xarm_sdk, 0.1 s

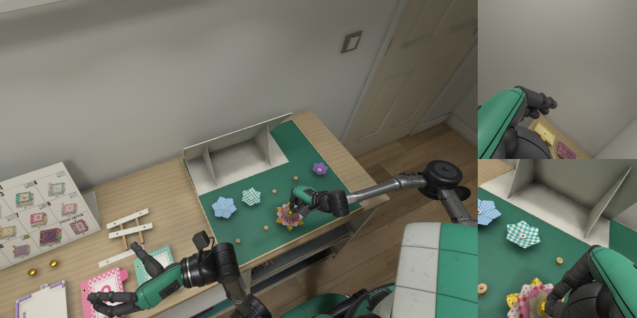R 469 10 924, 2 24 -97, 100 -2 2, 0, tips 15 39 125, 17 50 125, 6 44 71, -10 41 63, -22 40 57. L 382 527 1248, 73 67 -14, 65 -74 -16, 96, tips 15 12 123, 21 -106 124, 4 -106 125, -13 -107 122, -28 -104 102. Base. Camera 141 350 1829, 54 -23 -81, -42 -91 -2
right.set_servo_cartesian([468.7, 10.0, 924.1, 179.0, -13.7, 89.2])
right.set_gripper_position(0)
right.move_thumb(15.0, 39.2, 124.8)
right.move_index(17.0, 49.7, 125.1)
right.move_middle(6.2, 43.7, 71.0)
right.move_ring(-9.7, 40.5, 63.1)
right.move_little(-21.6, 39.8, 56.8)
left.set_servo_cartesian([382.2, 527.0, 1247.8, -131.0, -77.8, -7.0])
left.set_gripper_position(850)
left.move_thumb(15.0, 12.0, 123.1)
left.move_index(21.1, -105.6, 124.2)
left.move_middle(3.9, -106.2, 125.3)
left.move_ring(-12.6, -106.9, 121.5)
left.move_little(-28.1, -104.4, 102.2)
base.move(0.0, 0.0, 0.0)

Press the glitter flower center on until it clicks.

right.set_servo_cartesian([468.9, 10.0, 923.7, 179.0, -13.8, 89.1])
right.set_gripper_position(5)
right.move_thumb(16.0, 53.2, 120.3)
right.move_index(18.2, 39.2, 120.8)
right.move_middle(6.2, 43.7, 71.1)
right.move_little(-21.0, 39.8, 56.4)
left.set_servo_cartesian([382.5, 526.9, 1247.6, -131.0, -77.8, -7.0])
base.move(0.0, 0.2, 0.0)
